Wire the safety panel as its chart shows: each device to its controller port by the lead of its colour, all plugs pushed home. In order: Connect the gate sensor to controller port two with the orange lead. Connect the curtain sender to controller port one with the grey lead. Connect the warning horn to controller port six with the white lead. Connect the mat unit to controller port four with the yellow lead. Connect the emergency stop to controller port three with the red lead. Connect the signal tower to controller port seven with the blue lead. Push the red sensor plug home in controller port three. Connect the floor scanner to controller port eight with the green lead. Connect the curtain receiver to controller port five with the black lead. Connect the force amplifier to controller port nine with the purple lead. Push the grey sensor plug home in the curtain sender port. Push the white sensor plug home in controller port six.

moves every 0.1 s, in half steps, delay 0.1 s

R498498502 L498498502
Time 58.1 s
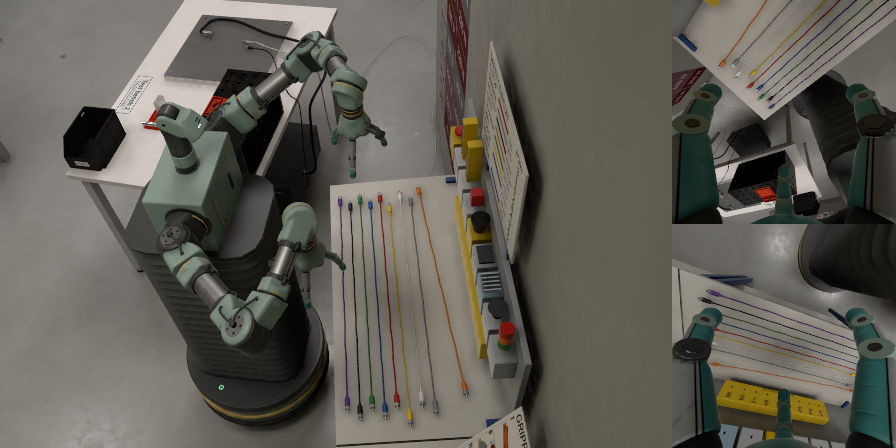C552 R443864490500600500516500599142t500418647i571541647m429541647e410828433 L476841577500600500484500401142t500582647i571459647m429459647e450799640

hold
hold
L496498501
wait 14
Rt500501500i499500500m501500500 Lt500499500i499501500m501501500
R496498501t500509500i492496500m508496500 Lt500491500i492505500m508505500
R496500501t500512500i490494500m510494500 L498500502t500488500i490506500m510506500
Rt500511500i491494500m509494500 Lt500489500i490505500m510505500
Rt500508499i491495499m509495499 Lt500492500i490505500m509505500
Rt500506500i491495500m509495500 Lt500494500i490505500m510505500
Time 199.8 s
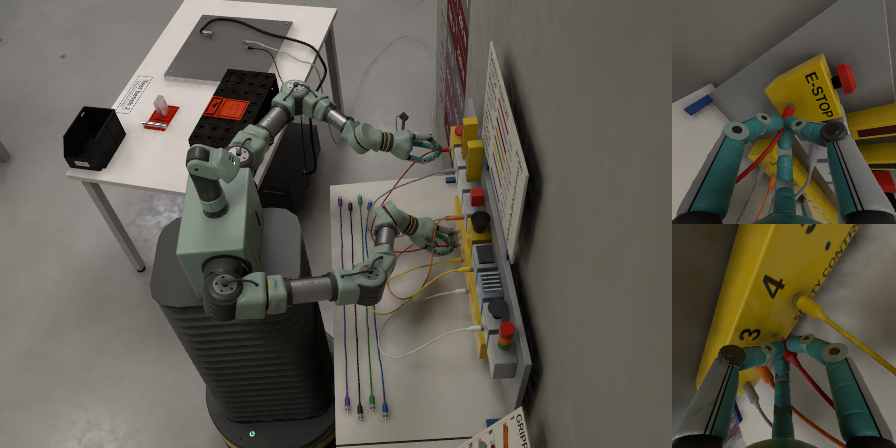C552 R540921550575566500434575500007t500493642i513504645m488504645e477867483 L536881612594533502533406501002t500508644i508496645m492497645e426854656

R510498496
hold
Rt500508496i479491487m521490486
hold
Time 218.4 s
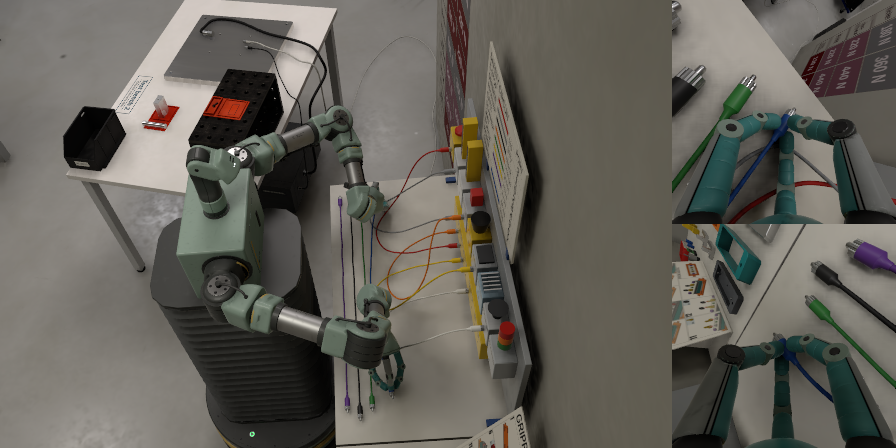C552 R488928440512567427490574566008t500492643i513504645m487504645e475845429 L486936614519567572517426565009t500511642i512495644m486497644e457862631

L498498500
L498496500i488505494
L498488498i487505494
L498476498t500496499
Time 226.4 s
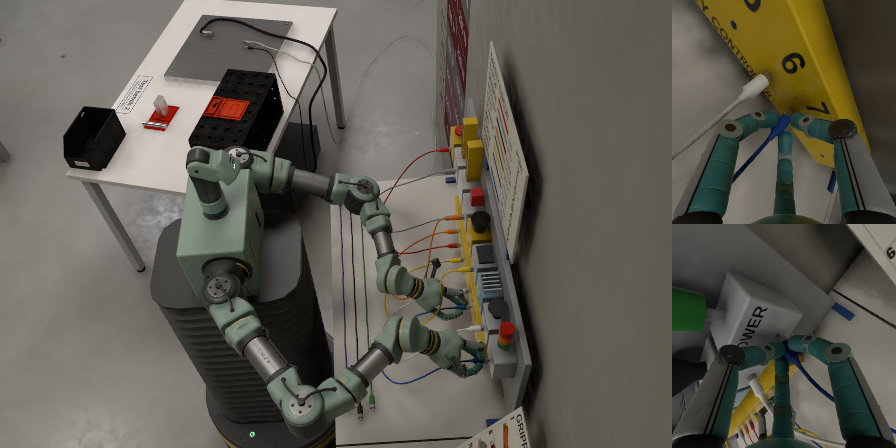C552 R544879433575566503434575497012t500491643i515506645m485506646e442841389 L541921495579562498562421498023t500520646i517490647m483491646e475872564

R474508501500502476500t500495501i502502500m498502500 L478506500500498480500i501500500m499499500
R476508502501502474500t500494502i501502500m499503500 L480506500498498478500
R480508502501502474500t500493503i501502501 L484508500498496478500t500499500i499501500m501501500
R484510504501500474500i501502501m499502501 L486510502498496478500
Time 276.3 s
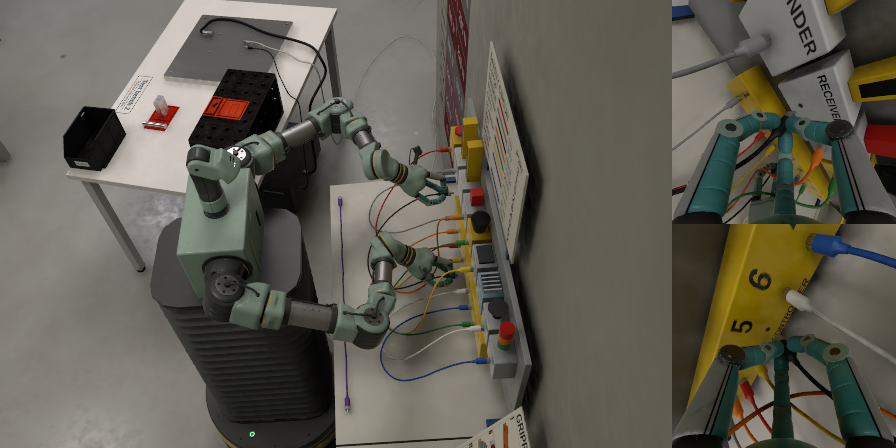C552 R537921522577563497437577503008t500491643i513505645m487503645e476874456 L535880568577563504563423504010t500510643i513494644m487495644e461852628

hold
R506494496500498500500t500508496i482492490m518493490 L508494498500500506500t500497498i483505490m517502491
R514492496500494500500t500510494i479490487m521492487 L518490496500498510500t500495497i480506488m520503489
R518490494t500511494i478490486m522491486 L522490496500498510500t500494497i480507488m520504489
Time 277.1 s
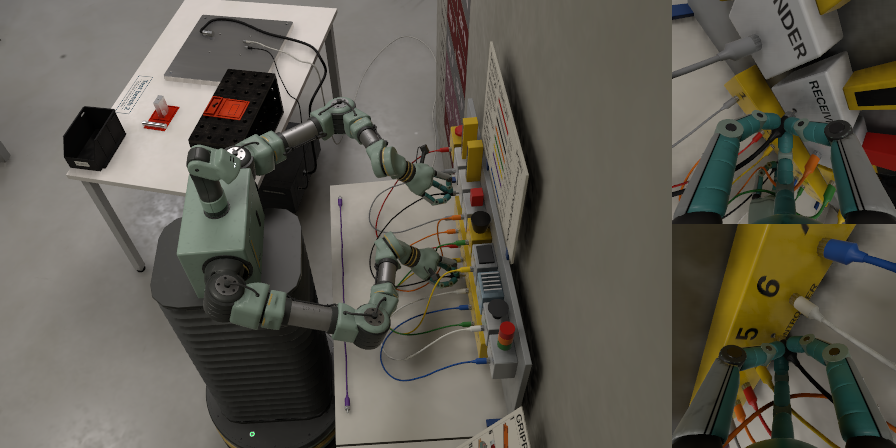C552 R541921522577564499436577501006t500493643i513505645m488503645e477872456 L540880567574567505567426505008t500509642i513494644m488495644e463850626

R508498498 L508496498
R508498496 Lt500497499
Lt500498499
hold
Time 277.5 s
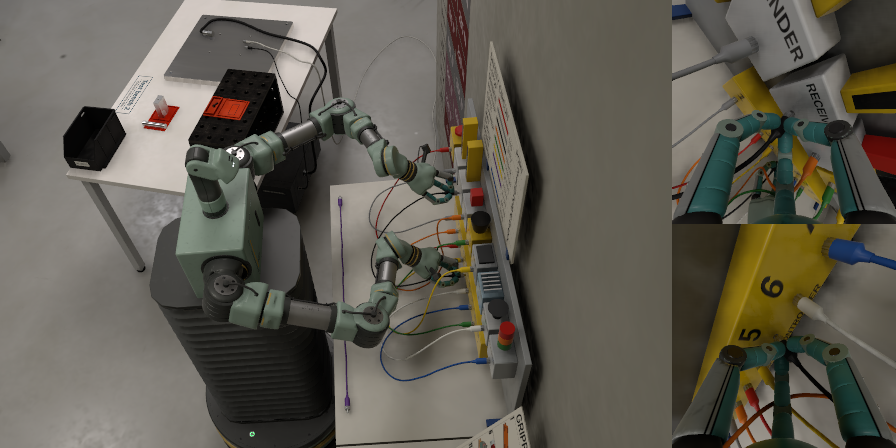C552 R541921522577564499437577501006t500493643i513505645m488504645e477872456 L540879567574567505567426505008t500508642i513494644m488495644e464850625

Rt500509495i479490487m521491487 Li478507487
hold
L504500498
Lt500499499i479506487
R506500496 L506502498t500499500m521504489
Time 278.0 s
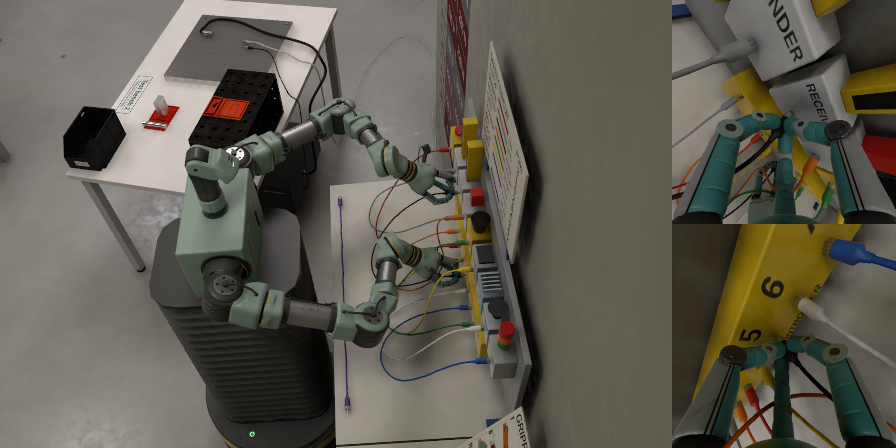C552 R541921522577564499436577501006t500493643i513505645m488504645e477872456 L540879567574567505567426505008t500508641i513494644m488495644e464850625

Li480506488m520503489
Rt500508496i480491488m520491488 Lt500499500i485505491m516503492
R504496496t500503498i485494492m514495492 L502498500t500500499i494502498m506501498
R500496498t500493502i496500498m503501498 L498496500t500501500i501500500m499500500
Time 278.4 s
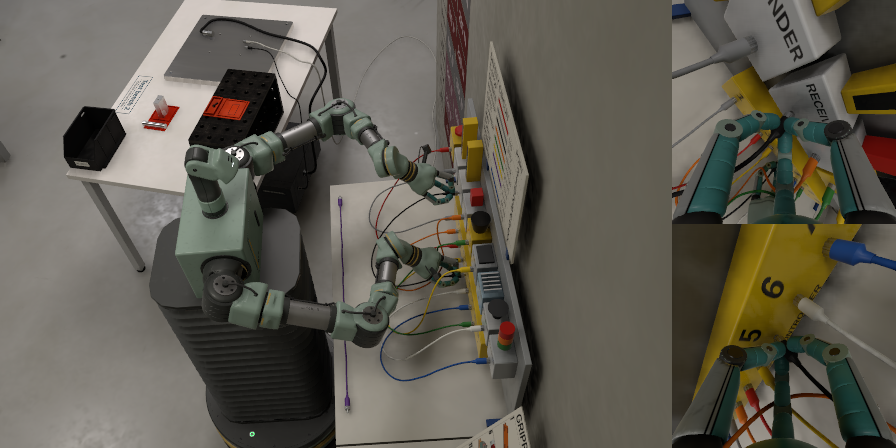C552 R541921522577564499436577501006t500493643i513505645m488504645e477872456 L541880567574567505567426505009t500508642i513493644m488494644e464850625

R498494498t500487504i504505501m495506501 Lt500502500i501500500m498499500
R498496498t500486504i505506501m494507501 L496496498500500498500
R490500498500500492500i505505501m494506501 L490500498500500490500
R482504498500498484500t500496501 L480502498500502482500
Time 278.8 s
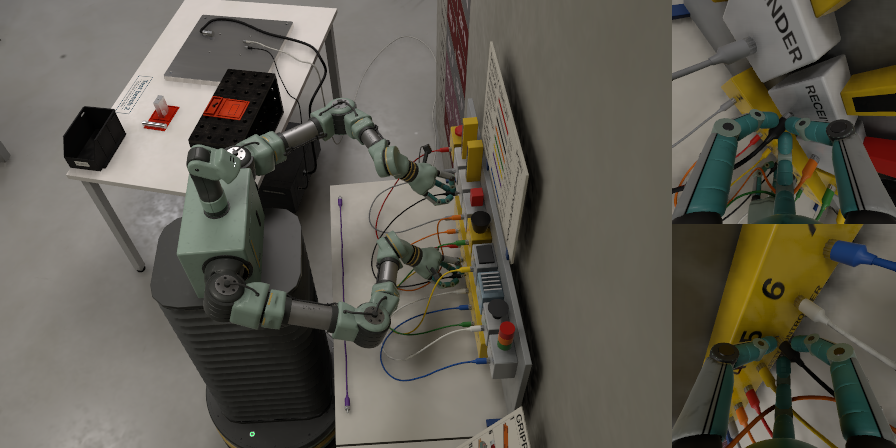C552 R542920522578563499437578501025t500479647i517510646m482510646e477872456 L541880567575566505566425505013t500510642i515493644m485493644e463850626

R474508498500498478500i501500500m499501501 L474506498502502476500
R476510498500498478500t500501500 L474506498502504474500i499500500
R478510500500498478500t500501500m501499500 L478508496503504472500i499500500
R484512500500498476500 L482508498501504472500m501501500
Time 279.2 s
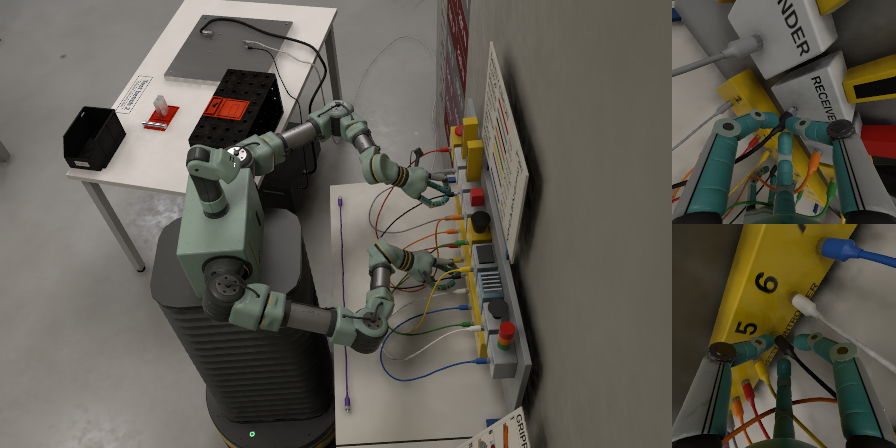C552 R538922522585552500448585500027t500479647i519511647m481511647e475878454 L537881567584554504554416503012t500510642i514493644m485493644e460856629

R484510500500498476500 L484508498501502472500t500505502i501498501m499499501
R486510498500498476500t500503500i497498500m503498500 L484508498501502474500t500508505i501498503m499498503
R488506498500498476500t500505498i495497498m505497498 L486508498501502474500t500505503i499500500m501499500
R492506498498498478500t500502500i498499500m503499500 L490504498500504476500t500504503i501499502m500498502
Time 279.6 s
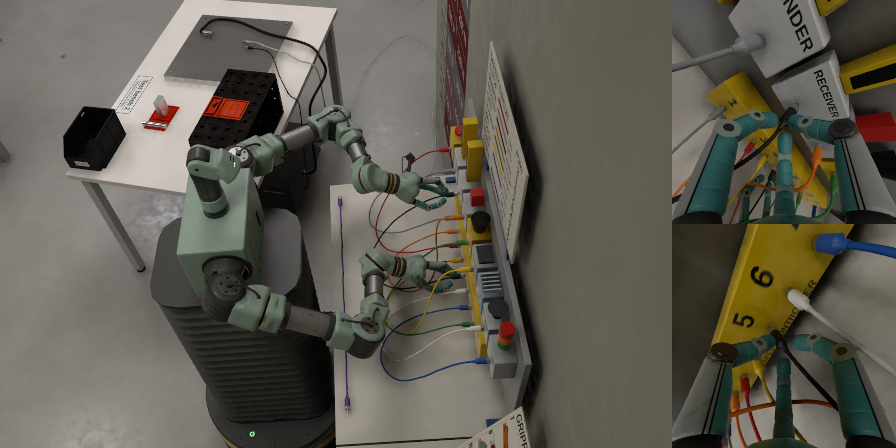C552 R536924522592539501461592500021t500482647i516509646m484509646e472883454 L535882567592539503539408502018t500517645i515492646m485492646e456863631

R496502498500498484500t500506498i494497497m506497497 L496500496500502482500t500497499i494503497m506503497
Rt500510496i488493494m511494494 L498498496t500502501i501499501m498499501
Rt500499500i501500501m499501501 Lt500501501m498499501
Rt500496502i502501503m498501503 Lt500498501i500500502m500500502
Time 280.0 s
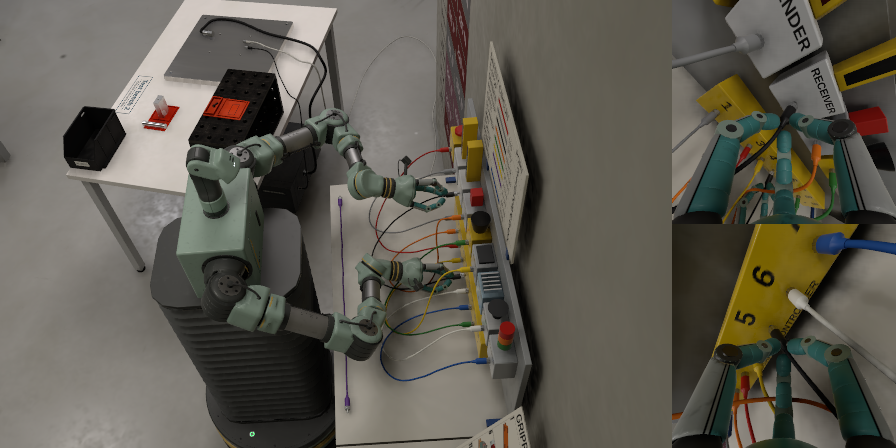C552 R536924522595533502467595500006t500489644i510506644m491505643e471885454 L535883567595532502532405501017t500517646i514492646m486492646e455866632

Ri506503503m498502504 Li497502501m503501501
Ri503502501m502499501 Lt500495500m504502500
R498496500m504498500 Lt500495500i495503500m505503500
Rt500504499i494497498m504498498 Lt500498499i496502498m503502498
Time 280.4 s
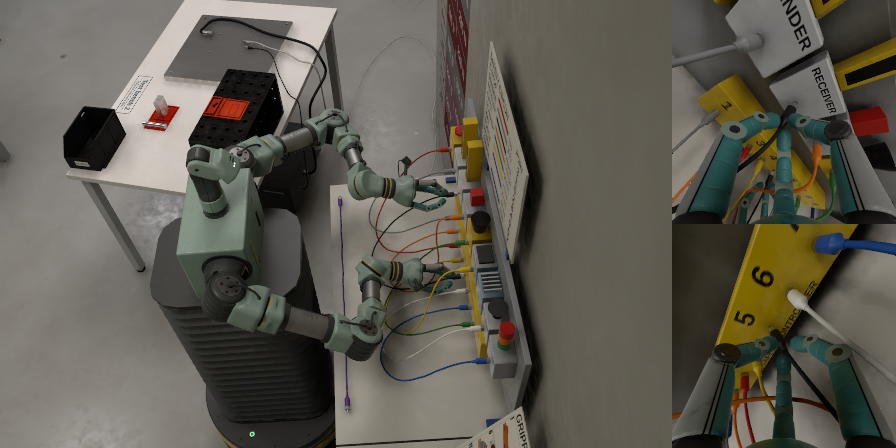C552 R536924522594533502467595500015t500483647i515509646m489506646e471885454 L535883567595532502532405501010t500513647i511494647m489493647e455866632

Rt500511495i486492493m511494493 Lt500495497i493504496m507504496
Rt500517491i479488487m517490487 Lt500494497i492505495m507504496
Rt500513493i483490490m515492490 Lt500494498i491505496m508504497
Rt500511495i483491490m515492490 L498496498t500495498i490505495m508504496
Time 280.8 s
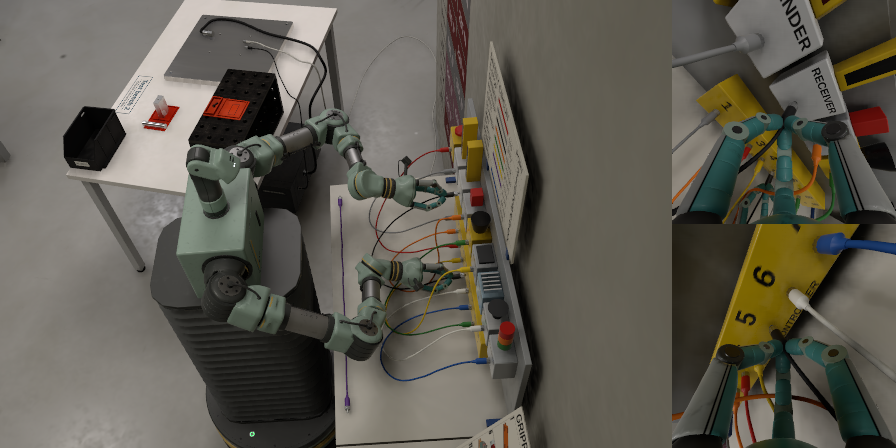C552 R536924522595532502468595500003t500490644i509505644m493503644e471885454 L535883567595532502532405501003t500509645i509495646m491496645e455866632

R500492498t500511494i483491489m516492489 L500492498t500495498i489505494m509505495
R504486498t500512494m517492489 L504486498t500494497i489506493m510505494
R510486496i482491489 L510488498t500493497i488506493m511506494
R516492496 L516492498t500493496i487507492m512506493
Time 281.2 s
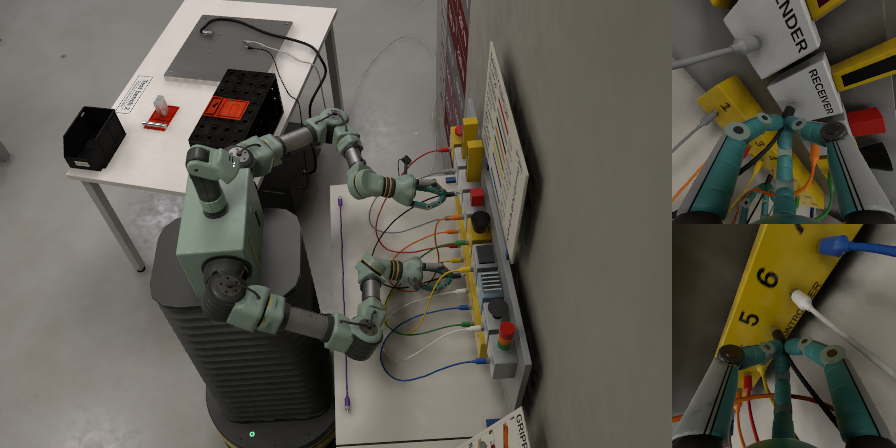C552 R536922523595532502468595500002t500491644i509504644m493502644e471884454 L535881567595532502532405501002t500508645i509496646m491496645e455865632

R522498494 L520498500t500492496i486507492m513506493
R526500495 L524498500i485508491m514507492
R526500495 L524500500t500491495i484509490m515507491
Lt500490495i483509489m516508490
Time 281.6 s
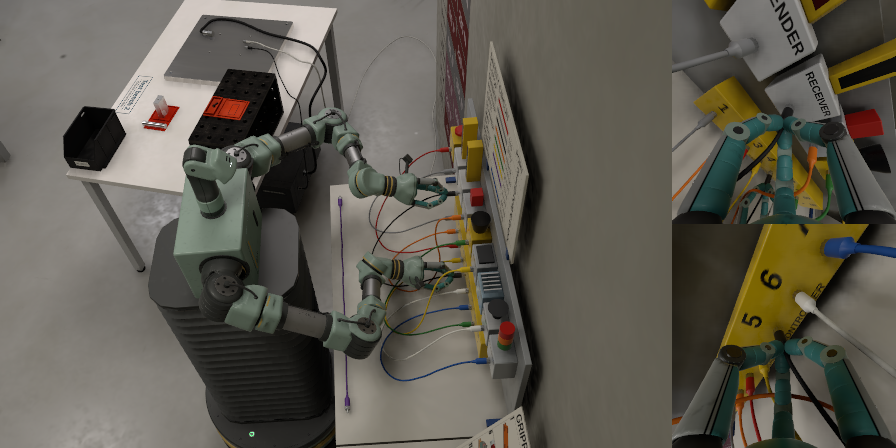C552 R537922523595533502467595500002t500491644i509505644m493502644e472883455 L536881567595532502532405501001t500507644i508496646m492496645e456865631

L518502498
L514500498
R508498496 L506500498
R500498496e504494502 L498498498
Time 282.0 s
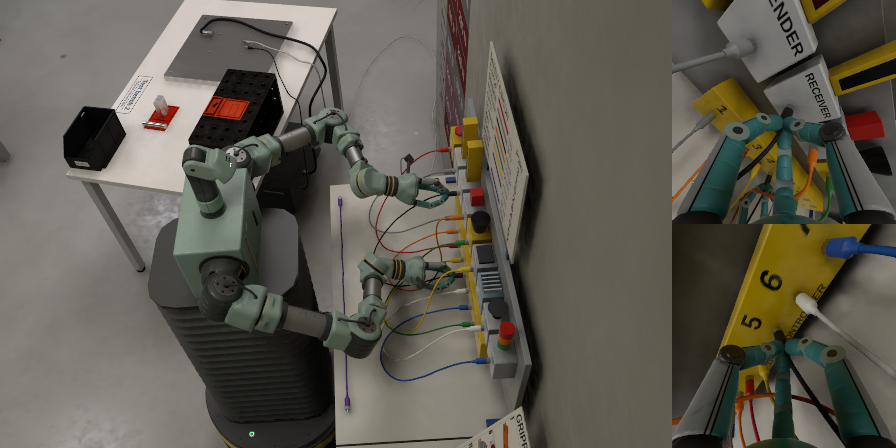C552 R538922523595533502467595500002t500491644i509505644m493503644e472883455 L537881567595532502532405501001t500507644i508495646m492496645e456865631

R498496496e504496502 L498498498
R500496496 L498498498
Lt500492495i484509490m515508491
hold
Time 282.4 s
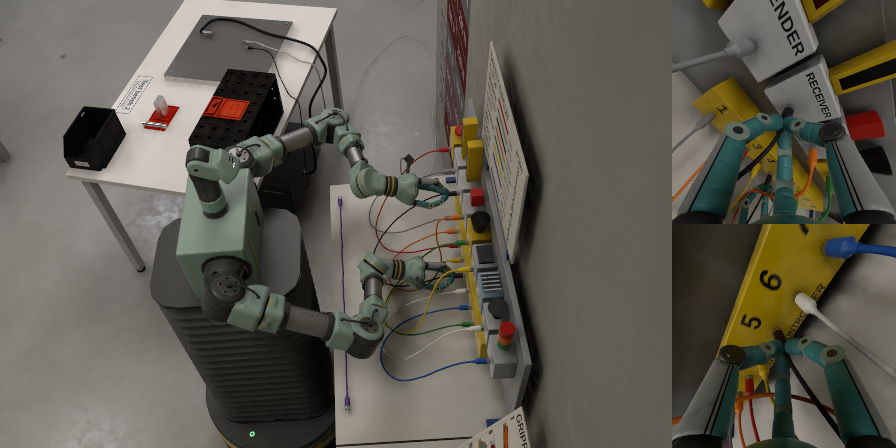C552 R537923523594533502467595500002t500491644i509504644m493502644e472883454 L537881567595532502532405501001t500507645i509496646m492496645e456865631

hold
Re506488506 Lm514507491
Re514470510 Lt500491495m515507491
R502496498e522454516 Lm516508490
Re526444520 Lt500490494i483509489
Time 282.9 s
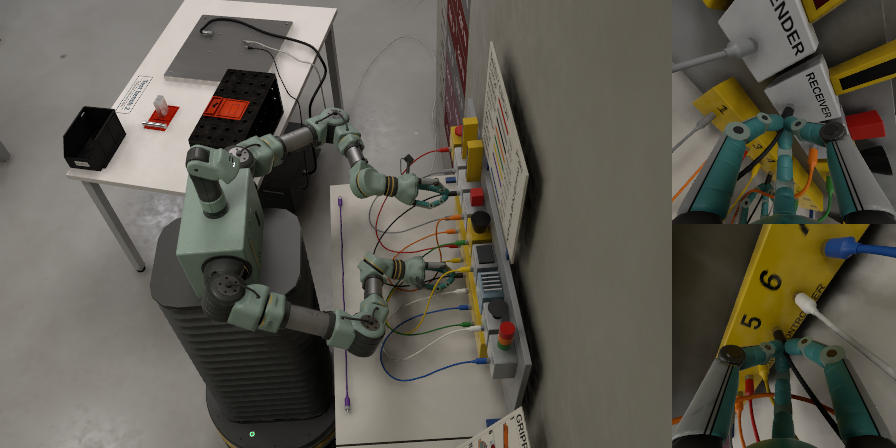C552 R537922523595533502467595500002t500491644i509504644m493502644e474879455 L537881567595532502532405501001t500508645i509496646m492497645e456865631

Rt500511494e524446522
Rt500507496i487494492m512495492 Lt500495497i488506493m510505494
Rt500496500i499500498m500502499 Lt500505500i500499498m499498499
Rt500488502i508506501m490508502 Lt500513502i509494501m491493501
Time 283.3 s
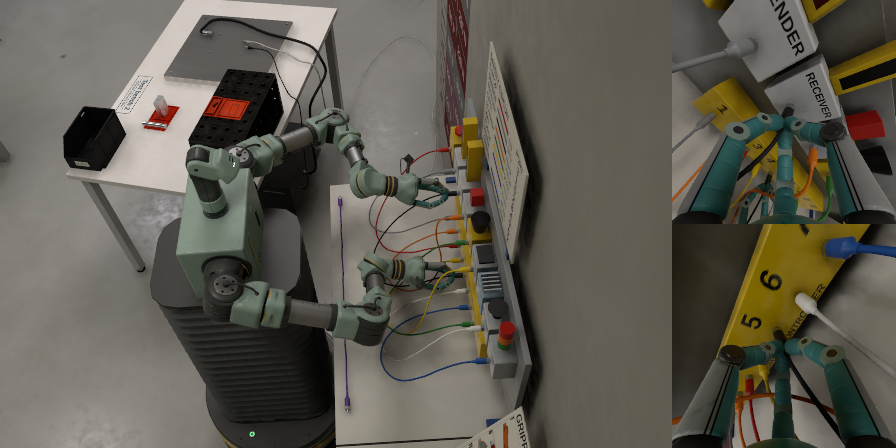C552 R537923523595533502467595500003t500490644i509505644m492503644e477873458 L536881567595532502532405501002t500508644i509496646m491496645e456865631

Rt500487503i510507502m488509503 Lt500514502i511493501m489492502
Rt500488503i511507503m488508503 Lt500512502i510493502m490493502
Rt500496501i505503501m494504501 Lt500504501i505497501m495497501
Rm498501500 Li501499500
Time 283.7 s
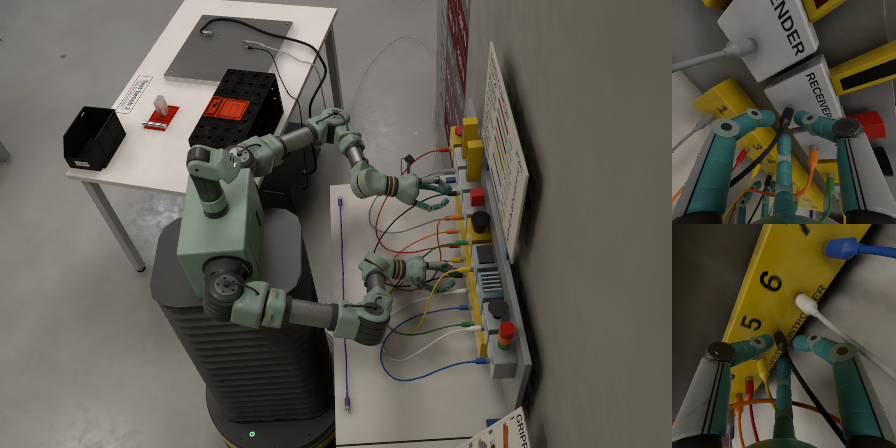C552 R538922523594533502467595500029t500477647i519512646m481511646e477873458 L537881567595532502532405501029t500523647i519489647m481489647e456865631

Rt500501500i500499500 Lt500499500
R496496498 L496496498
R494496498m500500501 L494496498
R490492498 L490490498
R486486498 L484486498
R476476500500502502500e504488498 L476476500500498504500
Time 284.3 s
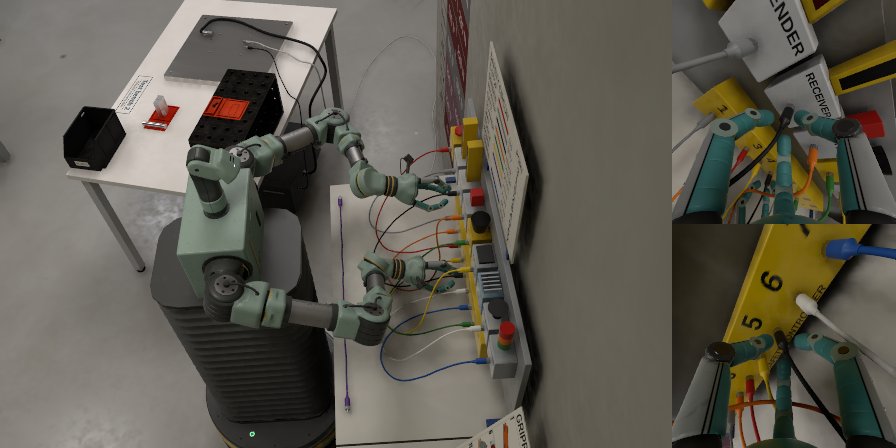C552 R537922523594533502467594500029t500478647i519511646m481511647e477873457 L536881567595532502532405501028t500522647i519489646m481489647e455864632

R468466501500504506500e504488500 L468466501500496508500
R454450507500506514500e506484502 L456452513498490516500
R444436509502510520500e504486502 L443446527498484524500
R436428509501512526500e506484508 L433450549495480530500
